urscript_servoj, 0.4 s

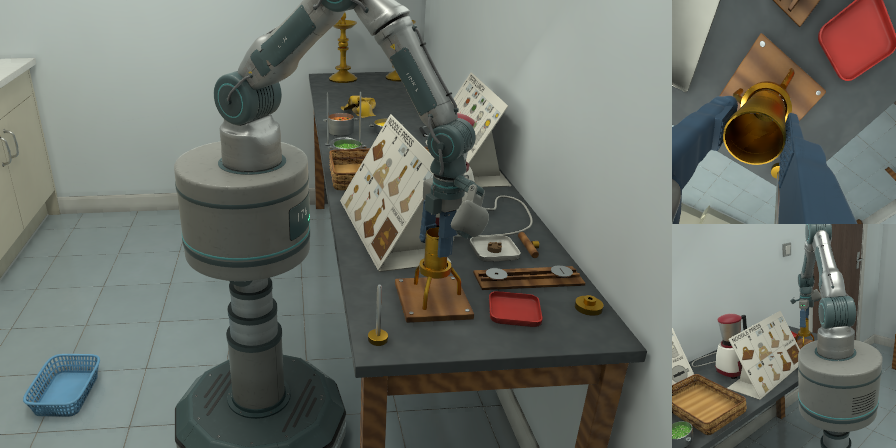R joints 19 41 103 0 36 117, 555 -180 147, 1 0 -100, 70 -72 0, 50. Torso joints 232. Base. Camera 699 -1405 825, -27 85 -45, 95 30 -1
servoj([0.3307, 0.7215, 1.7910, 0.0029, 0.6203, 2.0350])
rq_move(113)
set_torso([0.232])
set_base([0.000, 0.000, 0.0000])

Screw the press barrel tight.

servoj([0.3459, 0.7182, 1.8001, -0.0014, 0.6289, 2.4826])
rq_move(146)
